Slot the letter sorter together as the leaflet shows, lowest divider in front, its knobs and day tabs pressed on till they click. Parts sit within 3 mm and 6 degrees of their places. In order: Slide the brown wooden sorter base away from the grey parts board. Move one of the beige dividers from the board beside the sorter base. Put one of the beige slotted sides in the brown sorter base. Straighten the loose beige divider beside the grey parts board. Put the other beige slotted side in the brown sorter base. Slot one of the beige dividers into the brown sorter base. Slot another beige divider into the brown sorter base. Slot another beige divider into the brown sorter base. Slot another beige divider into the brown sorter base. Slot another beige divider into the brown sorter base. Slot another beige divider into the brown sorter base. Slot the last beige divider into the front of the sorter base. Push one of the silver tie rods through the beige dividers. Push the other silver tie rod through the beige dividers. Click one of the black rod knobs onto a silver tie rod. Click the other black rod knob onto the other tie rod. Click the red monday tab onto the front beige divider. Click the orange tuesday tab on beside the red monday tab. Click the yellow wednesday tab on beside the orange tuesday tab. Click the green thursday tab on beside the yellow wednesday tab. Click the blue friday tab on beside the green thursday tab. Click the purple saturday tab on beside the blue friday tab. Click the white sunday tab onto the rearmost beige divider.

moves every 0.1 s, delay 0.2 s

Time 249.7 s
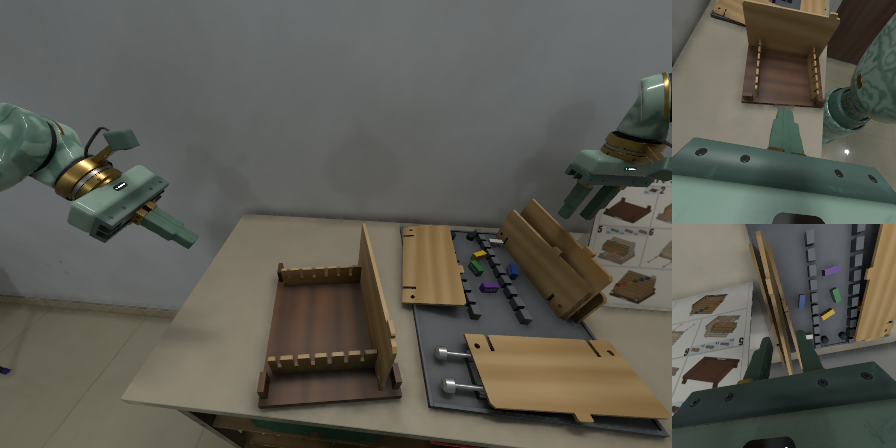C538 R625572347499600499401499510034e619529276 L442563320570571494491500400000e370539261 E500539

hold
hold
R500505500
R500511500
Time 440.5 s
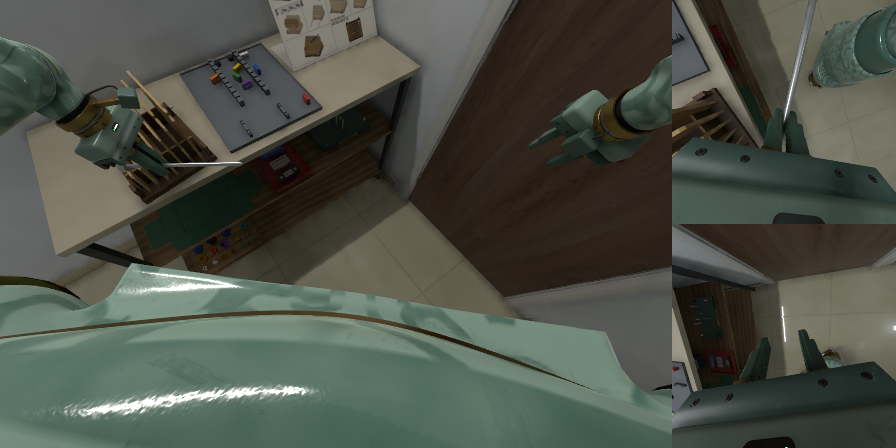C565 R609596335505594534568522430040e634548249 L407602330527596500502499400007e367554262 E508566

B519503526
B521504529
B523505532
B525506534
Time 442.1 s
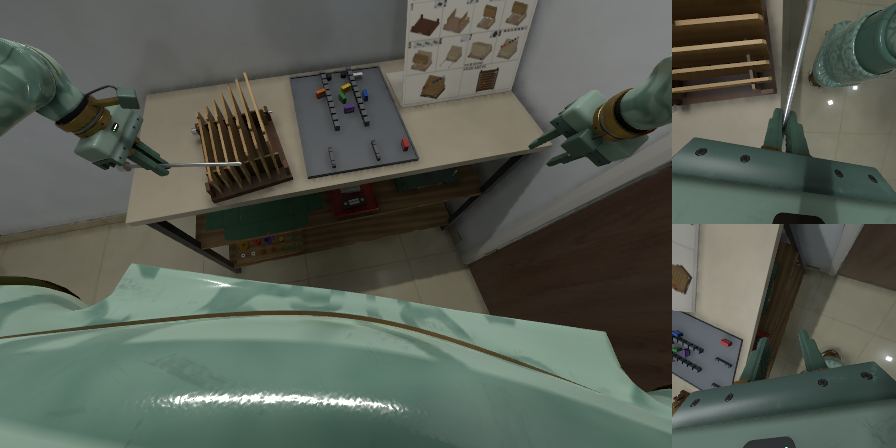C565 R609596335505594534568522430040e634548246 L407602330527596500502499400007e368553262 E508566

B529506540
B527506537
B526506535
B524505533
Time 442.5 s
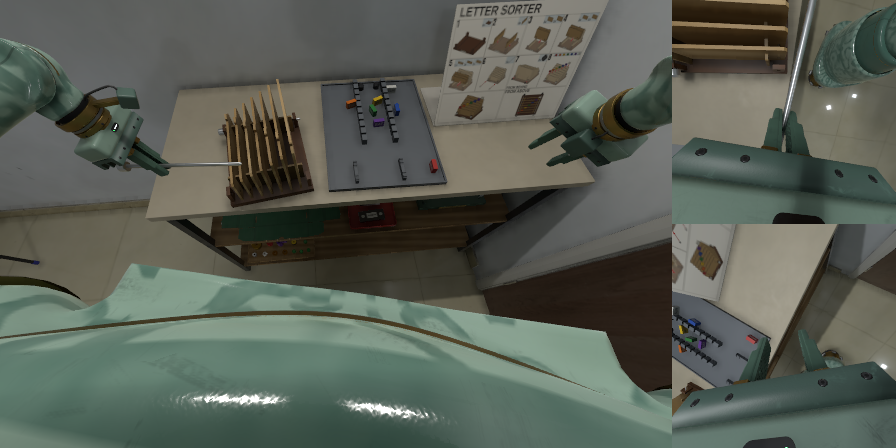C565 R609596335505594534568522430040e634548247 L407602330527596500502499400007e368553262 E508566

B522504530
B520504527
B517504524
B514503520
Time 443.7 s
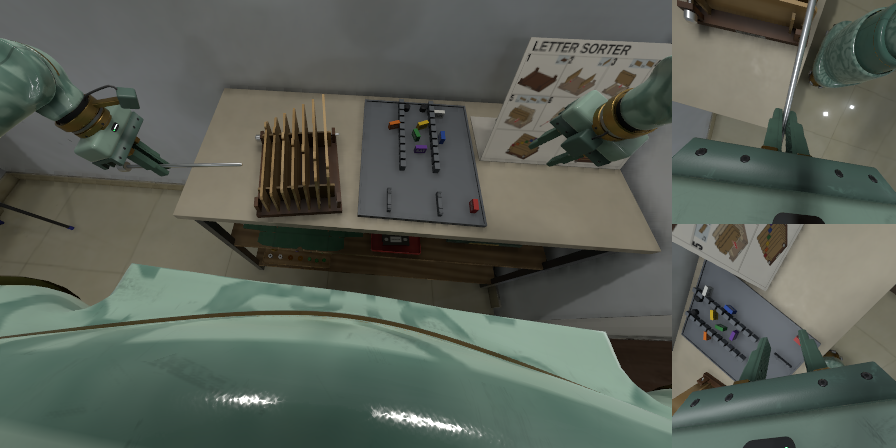C565 R609596335505594534568522430040e633548250 L407602330527596500502499400007e367554262 E508566

E497492
E489469
E479439
E472416
E472414
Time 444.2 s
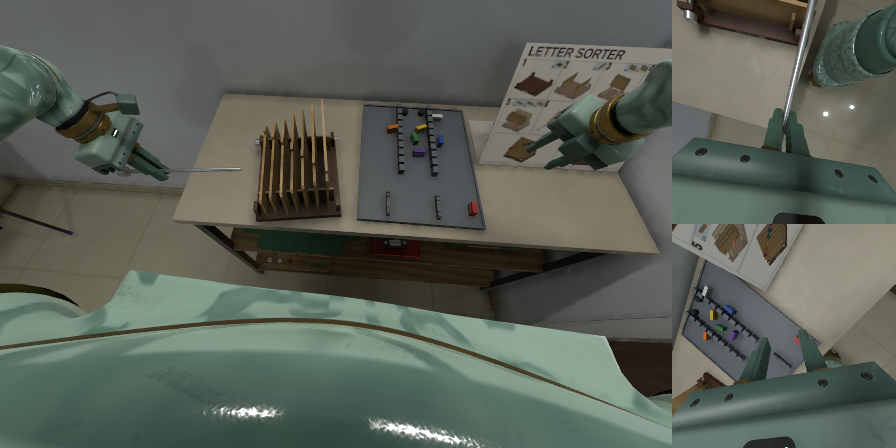C563 R608596336505594534569522431040e633548251 L406603328527596500503499400007e367554260 E507564

E479435
hold
hold
hold
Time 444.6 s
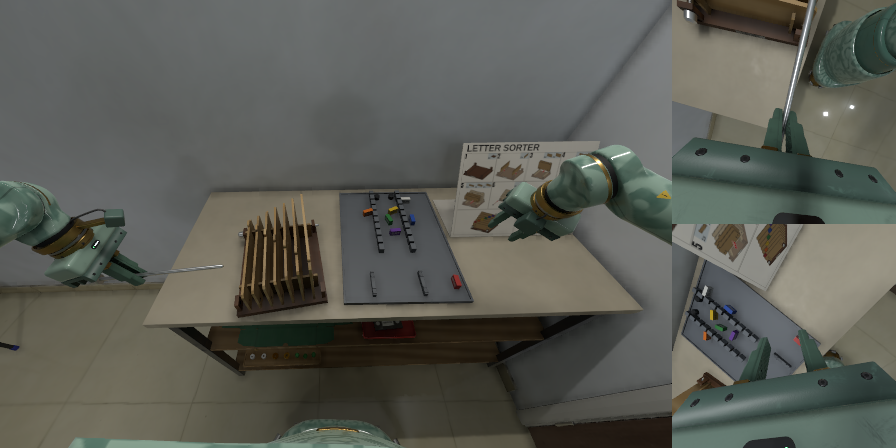C544 R596602341501594534576522439040e631554260 L397608312527596503514499401007e365559240 E501545

hold
hold
hold
L497504500
L494510501500499500500
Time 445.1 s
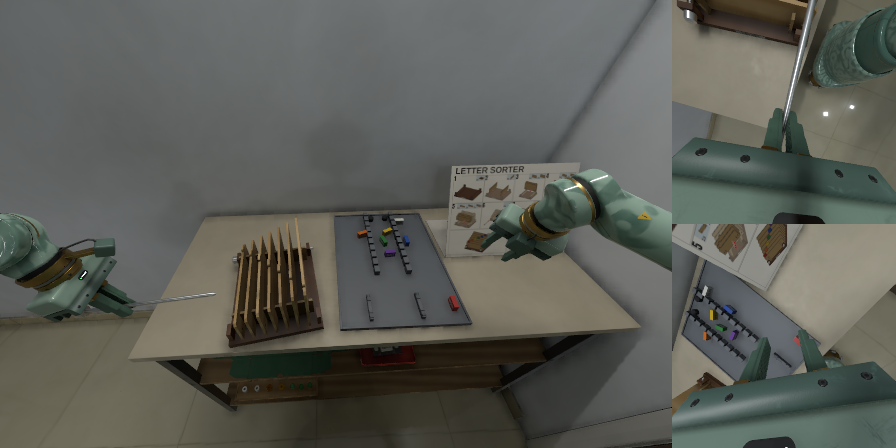C541 R594603342500594534577522440040e630555261 L395609309527596504516499401007e365561237 E500542

L488520503
L483528505501498501500
L481533506501497501500
L482532505
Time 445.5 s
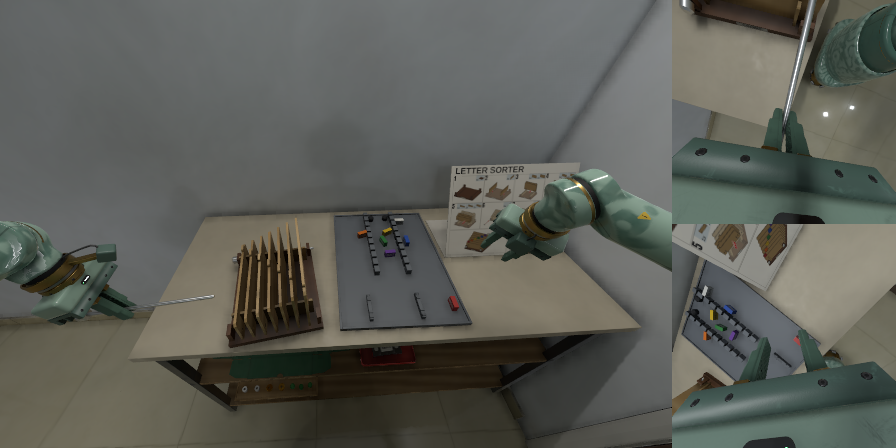C541 R594603342500594534577522440040e630555261 L392615310527596504517499401007e366563237 E500542

L486525504500498501500
L491515503e506513501
L495506501
hold
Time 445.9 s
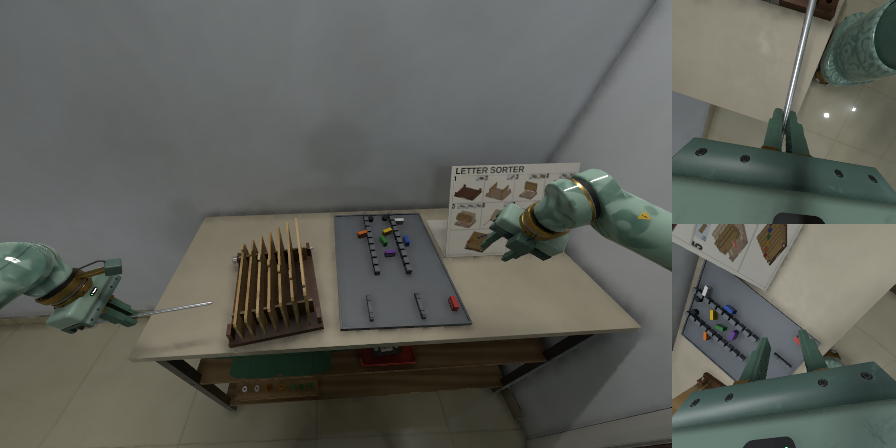C541 R594603342500594534577522440040e630555261 L385627312526596505520500402007e369571237 E500542

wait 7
L500499500
hold
hold
hold
L500503497
L501509494
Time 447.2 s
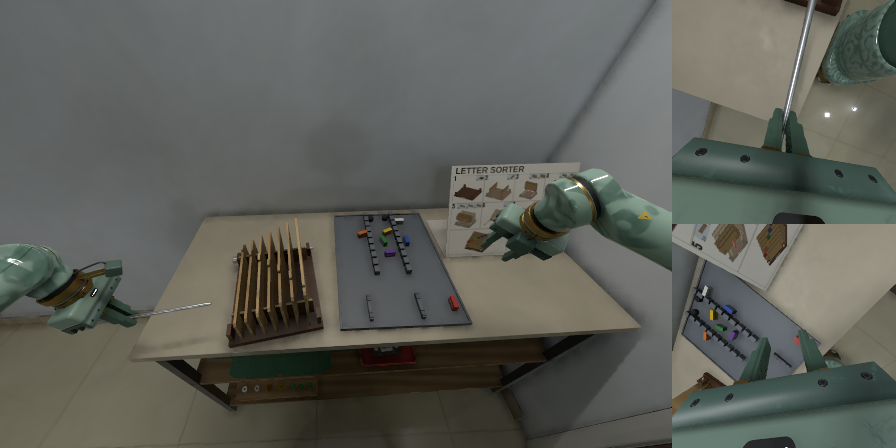C541 R594603342500594534577522440040e630555261 L384628313526597505520500402007e370573237 E500542

L503518489
L504524485
L504527483
L504527484
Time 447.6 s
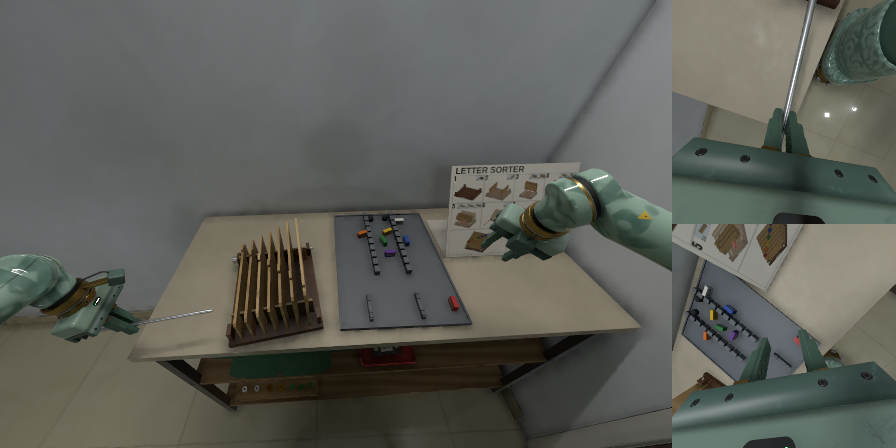C541 R594603342500594534577522440040e630555261 L385633309526597505520500402007e371575235 E500542

L506524487
L507518491e508512492
L507511495
L507505499
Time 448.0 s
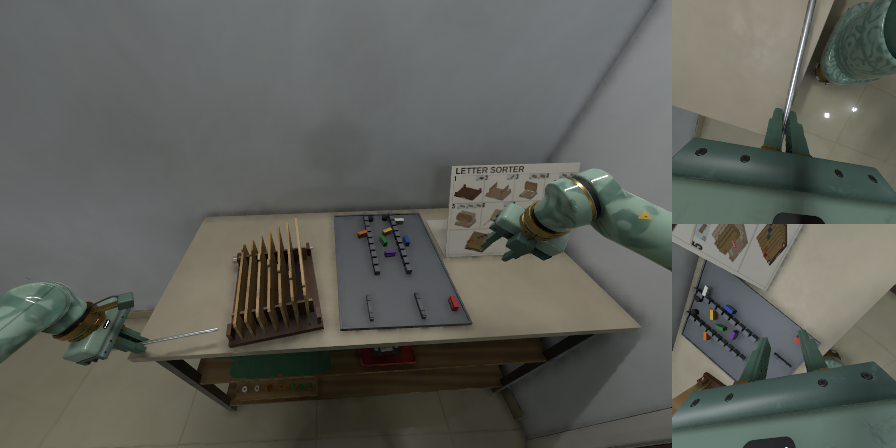C541 R594603342500594534577522440040e630555261 L387644304526596505520500402007e373580229 E500542

L505502500
hold
hold
hold
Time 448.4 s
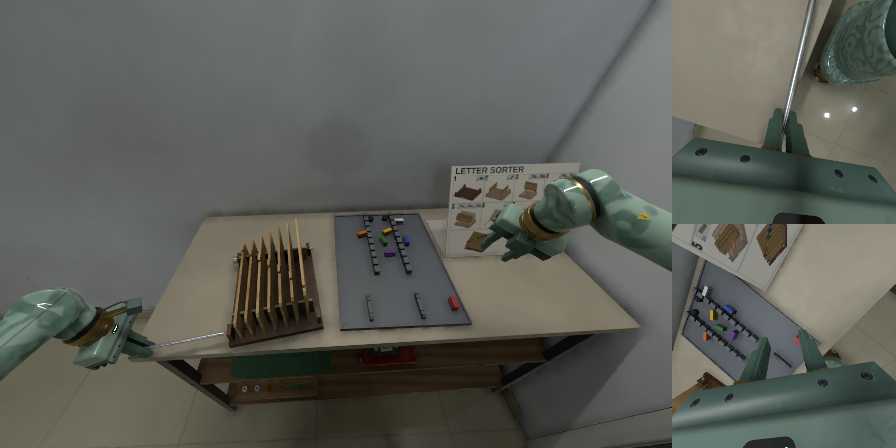C541 R594603342500594534577522440040e630555261 L389647303526597505520500402007e375582229 E500542

L501499500
L503499501
L505499501
L506500501
L506500501
L505500501
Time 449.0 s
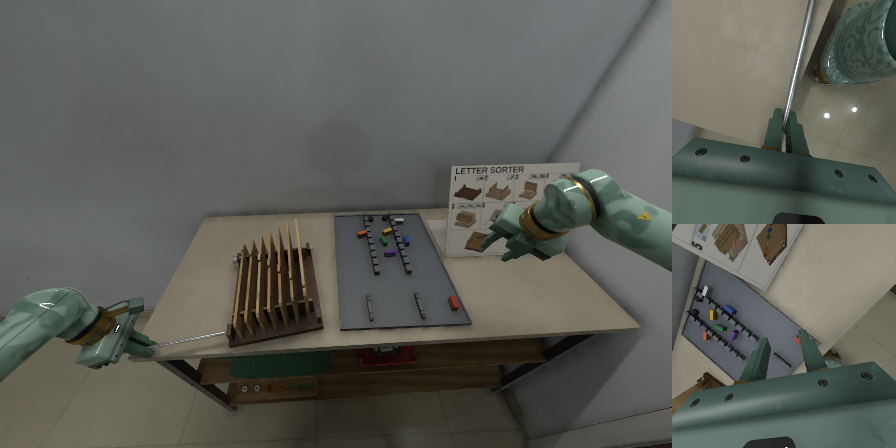C541 R594603342500594534577522440040e630555261 L391646304526597505520500402007e375583229 E500542

L505499501
L506499500
L506499500
L506500501
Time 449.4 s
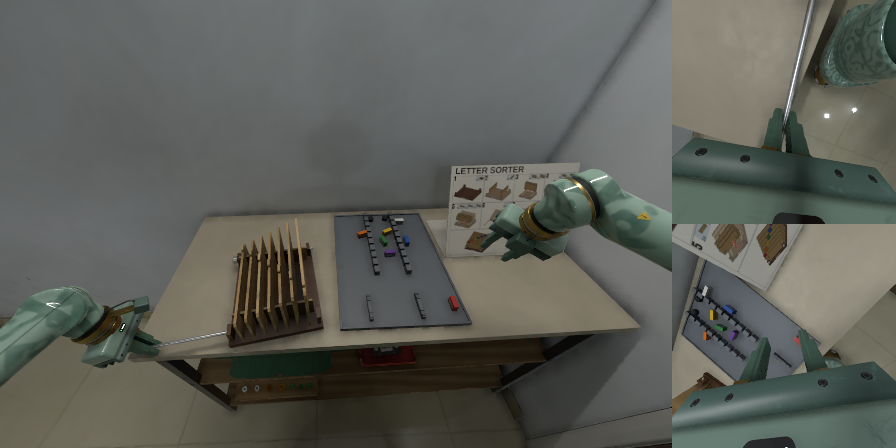C541 R594603342500594534577522440040e630555261 L393647304526597505520500402007e375583229 E500542

L506500501
L506499501
L506499501
L505499501
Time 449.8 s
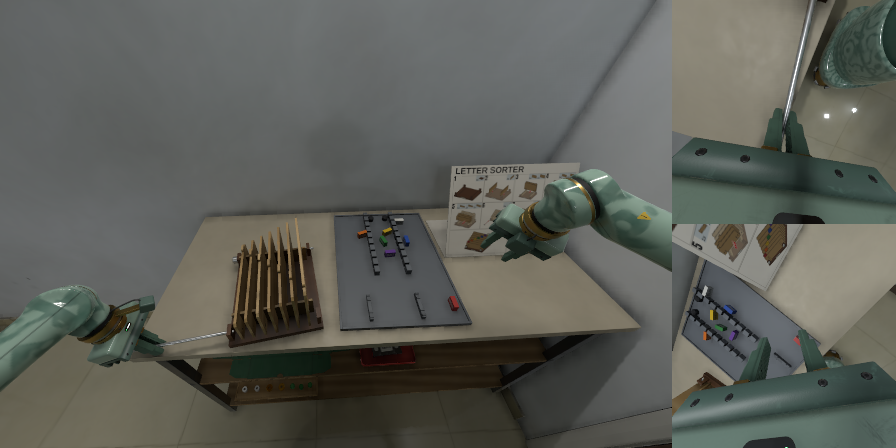C541 R594603342500594534577522440040e630555261 L395647304526597505520500402007e376584230 E500542

L505499501
L506499501
L506500501
L505500500
